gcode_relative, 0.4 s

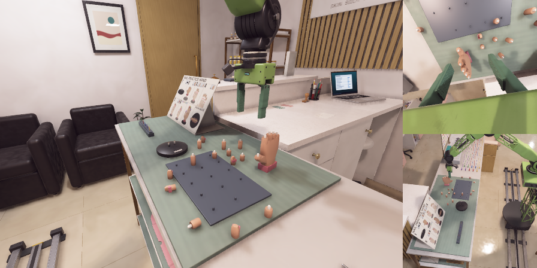R 978 200 214, 0 0 -100, -3 100 0, 77. Base. Camera 586 -198 362, 45 81 -37, 87 -49 -3

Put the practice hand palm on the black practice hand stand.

G91 G1 X54.3 Y-27.6 Z-23.5 A0.0 B0.1 C8.3 S57.6
